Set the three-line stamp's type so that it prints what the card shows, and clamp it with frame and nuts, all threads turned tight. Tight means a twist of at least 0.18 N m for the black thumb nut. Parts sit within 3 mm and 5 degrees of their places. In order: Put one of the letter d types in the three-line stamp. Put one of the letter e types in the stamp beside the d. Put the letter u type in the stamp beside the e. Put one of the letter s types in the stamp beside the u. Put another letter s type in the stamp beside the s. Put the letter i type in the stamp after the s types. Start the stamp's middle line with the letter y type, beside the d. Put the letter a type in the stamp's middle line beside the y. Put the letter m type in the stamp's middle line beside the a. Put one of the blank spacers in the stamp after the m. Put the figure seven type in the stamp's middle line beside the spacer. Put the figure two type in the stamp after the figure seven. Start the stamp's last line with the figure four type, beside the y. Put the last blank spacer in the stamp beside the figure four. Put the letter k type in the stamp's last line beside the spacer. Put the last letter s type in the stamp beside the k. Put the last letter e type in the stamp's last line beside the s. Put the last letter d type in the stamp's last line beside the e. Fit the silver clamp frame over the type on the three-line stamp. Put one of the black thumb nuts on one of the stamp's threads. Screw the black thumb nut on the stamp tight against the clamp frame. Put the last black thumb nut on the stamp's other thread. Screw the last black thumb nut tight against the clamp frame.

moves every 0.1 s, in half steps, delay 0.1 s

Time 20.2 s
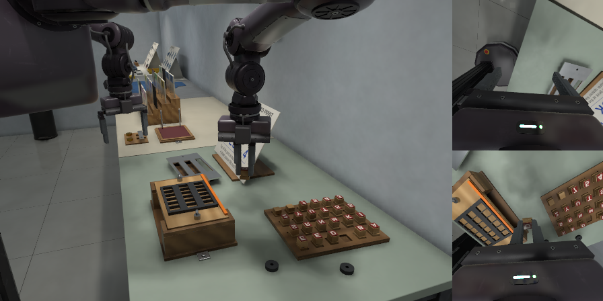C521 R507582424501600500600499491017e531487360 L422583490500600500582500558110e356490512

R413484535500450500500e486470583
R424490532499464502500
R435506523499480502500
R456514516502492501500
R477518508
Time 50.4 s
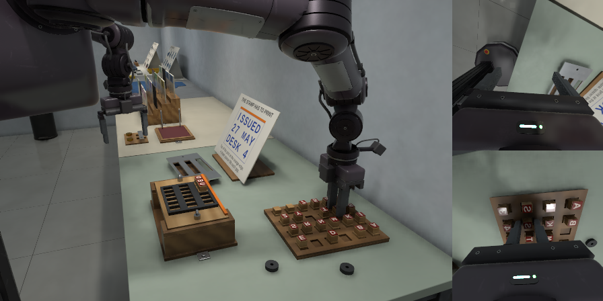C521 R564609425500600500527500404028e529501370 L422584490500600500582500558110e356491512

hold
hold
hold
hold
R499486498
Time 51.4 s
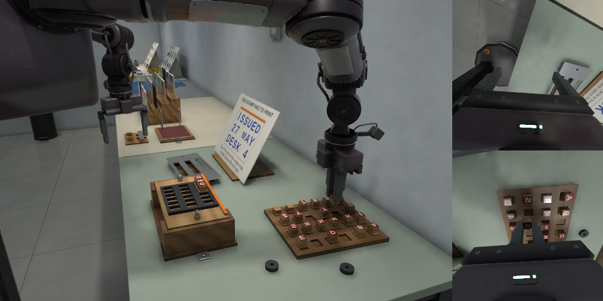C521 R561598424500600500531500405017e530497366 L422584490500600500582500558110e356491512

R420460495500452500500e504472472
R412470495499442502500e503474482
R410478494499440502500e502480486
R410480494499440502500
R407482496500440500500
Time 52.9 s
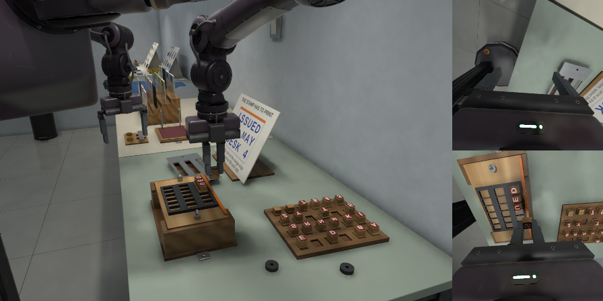C521 R490582422500600500595500530017e530484366 L422584490500600500582500558110e356491512

R480540496
R492534498
R499524498
R501512498
hold
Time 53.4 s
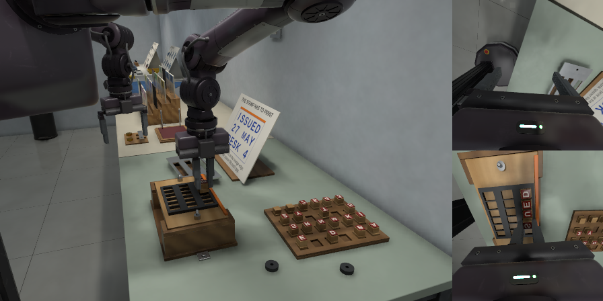C521 R486590422500600500595500533017e530489372 L422584490500600500582500558110e356491512

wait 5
R501500498
hold
hold
hold
R499500498
R499504498
R501508498
R501510498
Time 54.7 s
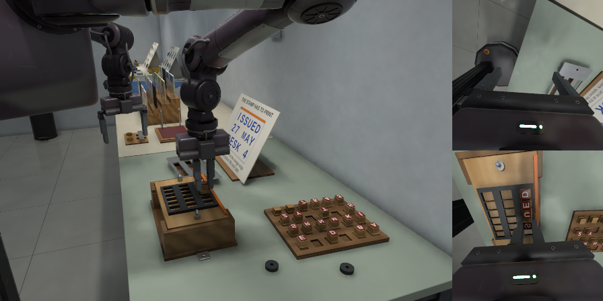C521 R486591422500600500595500532017e530489372 L422584490500600500582500558110e356491512

R499510498
R501510498
R502508499
hold
hold
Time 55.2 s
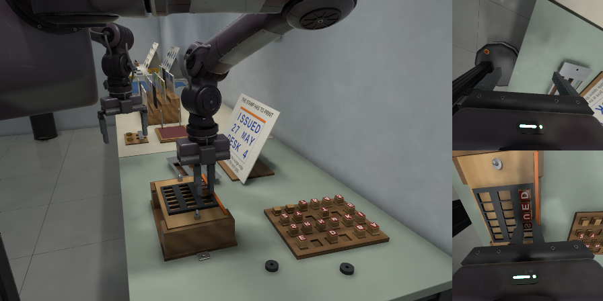C521 R486594422500600500595500532017e530491372 L422584490500600500582500558110e356491512

R501502498500500500511
hold
hold
hold
hold
hold
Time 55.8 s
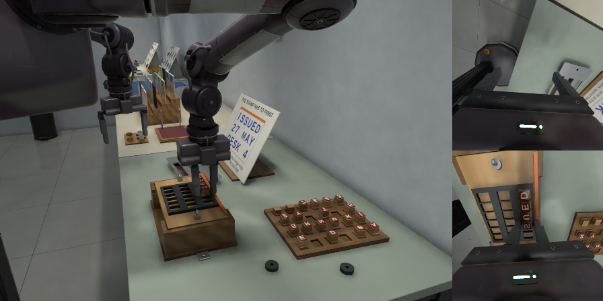C521 R486594422500600500595500532028e530491373 L422584490500600500582500558110e356491512

R499494498
R499482498
R502470499
R511462499
R525460499500506500500
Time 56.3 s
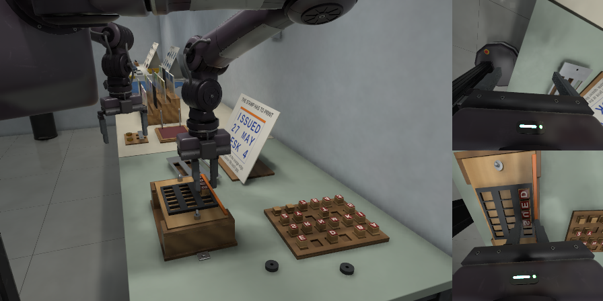C521 R487590422500600500595500532028e530489372 L422584490500600500582500558110e356491512

R552472501500520500500
R577488502500534500500e504486459
R589500501500548500500e504494459
R595506503500556500500e502506465
R595510503500560500500e502508473
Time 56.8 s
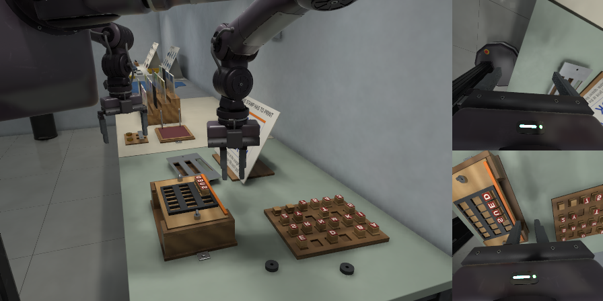C521 R505585423500600500600500502028e531485362 L422583490500600500582500558110e356491512

R595512503500560500500e501510482
R595512503501558498500e501508490
R593514502501558498500e502510499
R595510503501560498500e500510506
R595510503500560500500e502512515
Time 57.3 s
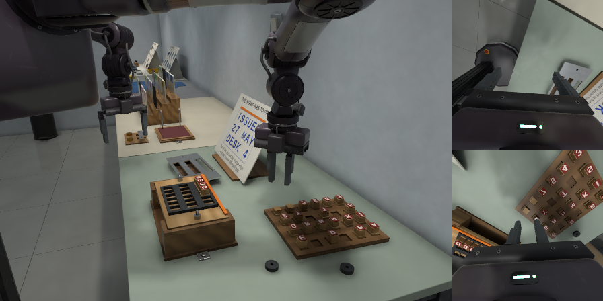C521 R532589424500600500585500448028e531488357 L422583490500600500582500558110e356491512

R593512502500558500500e501514523
R593510504501558498500
R591512502501558498500
R589514503501552498500
R582518503501542498500
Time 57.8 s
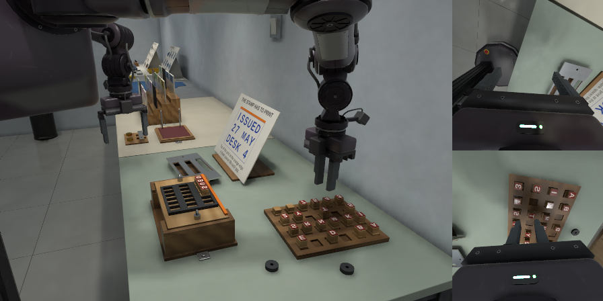C521 R558593425499600500544500410028e531492362 L422584490500600500582500558110e356491512

R568524503500530500500
R548532502501514498500
R527534500
R509528497501500498500
R501516498
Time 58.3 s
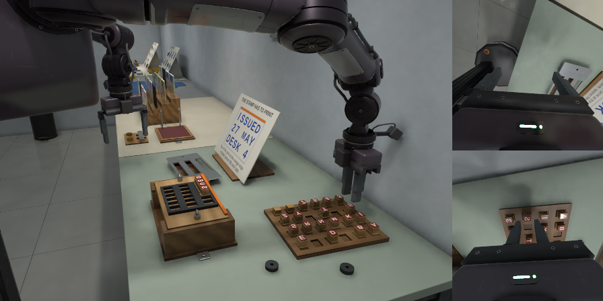C521 R573601426500600500527500404028e529499374 L422584490500600500582500558110e356491512

R498508499
hold
hold
R497498497
hold
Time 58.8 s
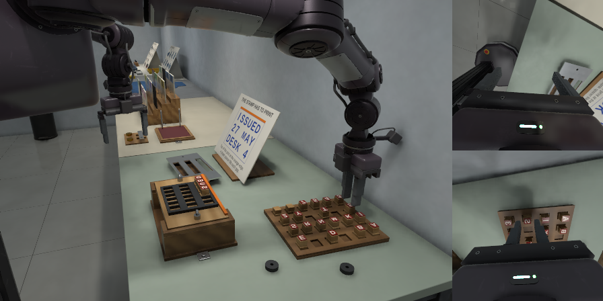C521 R573603426500600500527500404028e528501376 L422584490500600500582500558110e356491512

hold
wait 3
R496498499
hold
hold
R496506499
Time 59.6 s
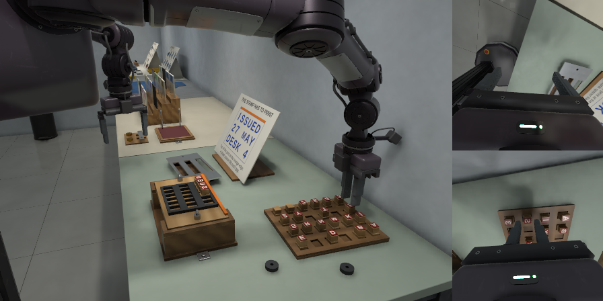C521 R573603426500600500527500404028e528501375 L422584490500600500582500558110e356491512

R496516499
R496522499
R497522497
R499516498
R498510499
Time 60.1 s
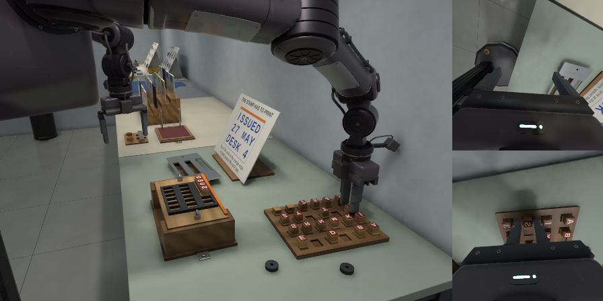C521 R572608426500600500527500404028e527503377 L422584490500600500582500558110e356491512

hold
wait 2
R499498498500500500472
hold
R497498497
hold
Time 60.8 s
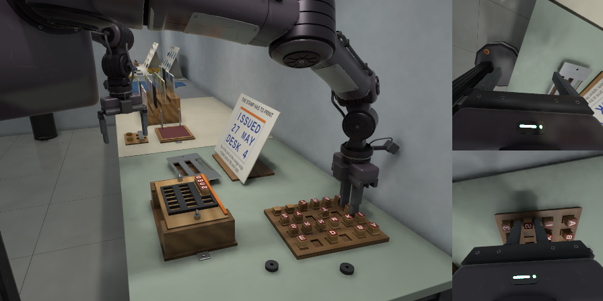C521 R573609427500600500527500404028e527505378 L422584490500600500582500558110e356491512

hold
hold
hold
hold
R497492497
R497480497
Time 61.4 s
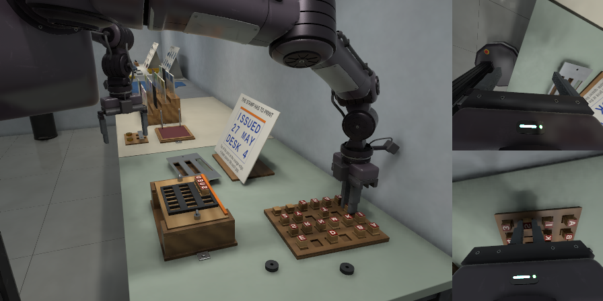C521 R572609426500600500527500404017e527504378 L422584490500600500582500558110e356491512

R492462498
R485446495e512464481
R467438492500490500500
R440442491500472500500
R418454488499458502500
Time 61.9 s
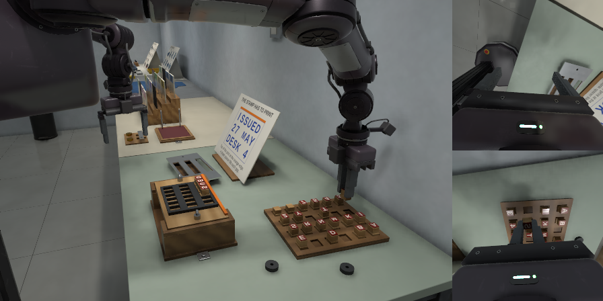C521 R567596426501600500533500406017e530496370 L422584490500600500582500558110e356491512

R408468487499446502500
R403476488500440500500e502476465 Le508500502
R401480490500440500500e500478473
R399482489499438502500e499486481
R400482487498438501500e500488485
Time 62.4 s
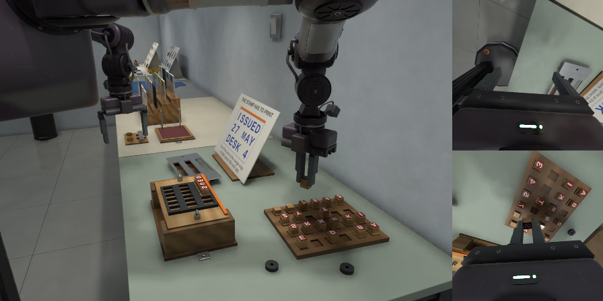C521 R542589423501600500576500436017e531489357 L422584490500600500582500558110e356491512

R401482488500440500500e499484496
R400482487499440502500
R401482490499440502500
R401484488500440500500
R401482488500440500500
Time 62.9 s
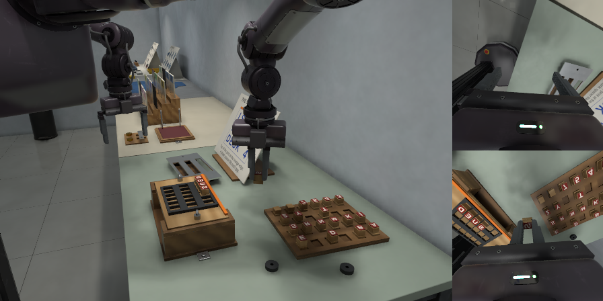C521 R514584420500600500599500489017e531485354 L422584490500600500582500558110e356490512

R403484488500442500500
R409492490500452500500e498494541
R422506489499470502500e498498543
R442520491499484502500e497514539
R466536494e499524531
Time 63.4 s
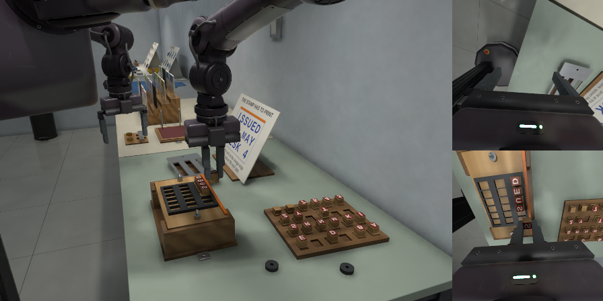C521 R490583417500600500595500531017e531484363 L422584490500600500582500558110e356491512

R487540496
R497532497
R499518498
R501506498
hold
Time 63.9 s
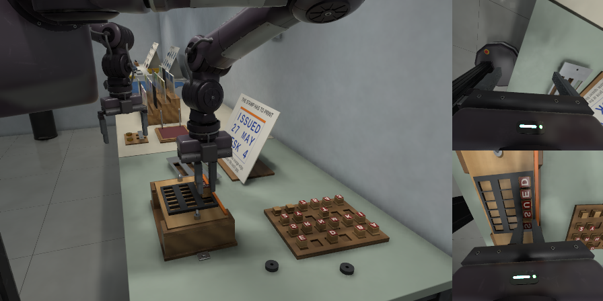C521 R487591417500600500595500532017e531489367 L422584490500600500582500558110e356490512

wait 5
R501500498
hold
hold
hold
R499502498
R498504499
R498506499
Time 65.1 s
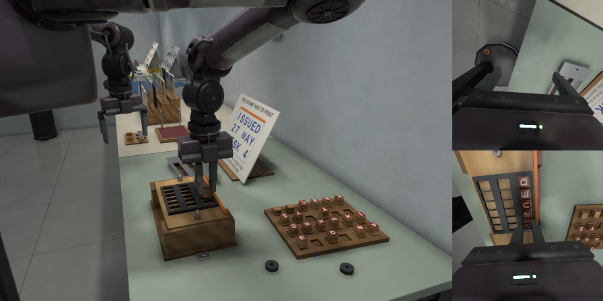C521 R488591417500600500595500532017e531489367 L422584490500600500582500558110e356490512

R500508500
R501510498
R501512498
R499496498
hold
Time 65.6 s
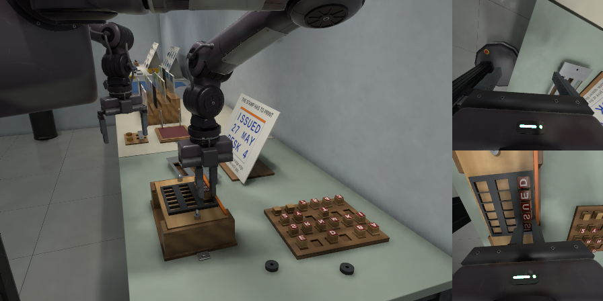C521 R488594417500600500595500532017e530491367 L422584490500600500582500558110e356490512

hold
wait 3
R499498498
R499496498
R499494498
R499492498
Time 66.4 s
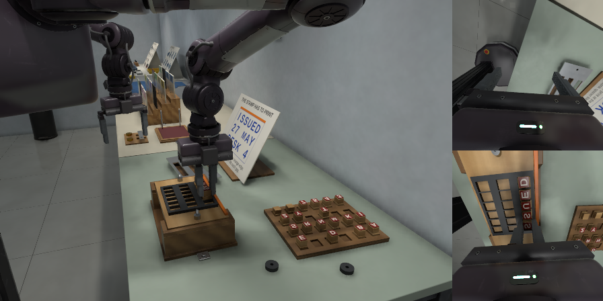C521 R488592417500600500595500532017e531490367 L422584490500600500582500558110e356490512

hold
hold
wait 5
R500500500
R500504500
R500506500
